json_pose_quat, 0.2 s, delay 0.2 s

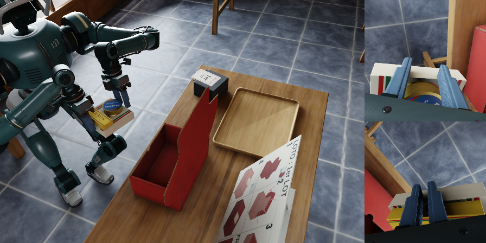R 467 -60 148, 25 4 -97, -97 7 -25, 9. L 460 96 148, 25 -5 -97, 97 1 25, 38. Base. Camera 1227 -377 925, -49 50 -71, 74 67 -4
{"right": {"position": [0.467, -0.060, 0.148], "rotation": [0.105, -0.677, 0.725, -0.073], "gripper": 0.009}, "left": {"position": [0.460, 0.096, 0.148], "rotation": [0.105, 0.700, 0.703, 0.070], "gripper": 0.038}, "base": [0.000, 0.000, 0.000]}

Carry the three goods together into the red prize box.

{"right": {"position": [0.466, -0.050, 0.150], "rotation": [0.120, -0.679, 0.722, -0.059], "gripper": 0.010}, "left": {"position": [0.459, 0.086, 0.149], "rotation": [0.119, 0.704, 0.697, 0.057]}, "base": [0.076, -0.047, 0.111]}
